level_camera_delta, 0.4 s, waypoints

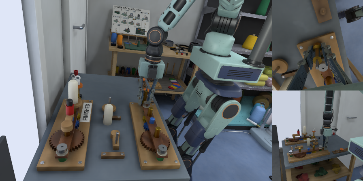R 96 399 690, 0 100 -1, 100 0 7, 24. Base. Camera 447, 7 46 89, 99 -15 0

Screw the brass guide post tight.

R501500501500501500511
